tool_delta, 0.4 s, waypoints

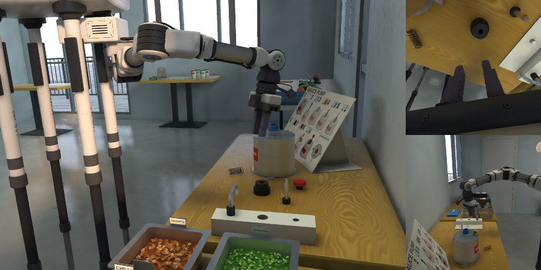R 164 270 1076, -19 98 -9, 42 0 -91, 28. Base. Camera 467, -1 25 97, 100 5 0

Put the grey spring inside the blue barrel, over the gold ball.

R500459522486488450518 B500500500
